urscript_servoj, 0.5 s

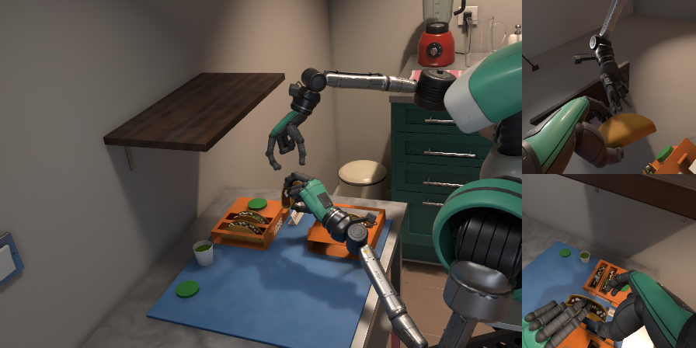R joints 110 30 -84 74 99 -73 42, 601 -37 224, -31 32 -90, 94 22 -25, 55, tips 15 12 124, 24 82 125, 6 82 125, -10 40 66, -22 39 59. L joints 17 12 -33 117 -66 -22 61, 570 11 165, 95 -15 -27, -23 22 -95, 48, tips 16 -11 124, 24 -75 125, 6 -71 125, -11 -43 56, -22 -42 51. Torso joints 213. Base. Camera -59 988 827, 53 -72 -46, -83 -54 -12
servoj([1.9173, 0.5245, -1.4686, 1.2936, 1.7239, -1.2735, 0.7284]) # right
rq_move(108) # right
set_thumb([0.015, 0.012, 0.124]) # right
set_index([0.024, 0.082, 0.125]) # right
set_middle([0.006, 0.082, 0.125]) # right
set_ring([-0.010, 0.040, 0.066]) # right
set_little([-0.022, 0.039, 0.059]) # right
servoj([0.2911, 0.2061, -0.5705, 2.0346, -1.1472, -0.3759, 1.0681]) # left
rq_move(129) # left
set_thumb([0.016, -0.011, 0.124]) # left
set_index([0.024, -0.075, 0.125]) # left
set_middle([0.006, -0.071, 0.125]) # left
set_ring([-0.011, -0.043, 0.056]) # left
set_little([-0.022, -0.042, 0.051]) # left
set_torso([0.213])
set_base([0.000, 0.000, 0.0000])

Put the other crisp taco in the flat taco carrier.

servoj([1.8862, 0.5174, -1.4630, 1.2883, 1.7274, -1.2587, 0.6584]) # right
rq_move(134) # right
set_thumb([0.015, 0.017, 0.124]) # right
set_index([0.024, 0.077, 0.125]) # right
set_middle([0.006, 0.077, 0.125]) # right
set_little([-0.021, 0.039, 0.059]) # right
servoj([0.2906, 0.2052, -0.5690, 2.0340, -1.1485, -0.3751, 1.0706]) # left
rq_move(168) # left
set_thumb([0.016, -0.020, 0.124]) # left
set_index([0.024, -0.070, 0.125]) # left
set_middle([0.006, -0.067, 0.125]) # left
set_ring([-0.011, -0.043, 0.055]) # left
set_little([-0.021, -0.041, 0.052]) # left
set_base([0.000, 0.000, -0.0002])
